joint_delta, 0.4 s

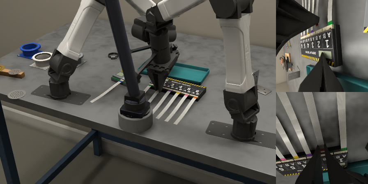R joints 68 12 112 52 103 75, 173 -5 26, 23 -3 -97, 13 99 0, 10. L joints 32 36 99 55 31 -11, 255 10 28, -53 -67 -51, 32 40 -86, 0. Camera -841 -388 647, 79 35 -50, 40 -92 -2

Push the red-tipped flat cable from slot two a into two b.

R498497504497503495490 L500500501499499501500
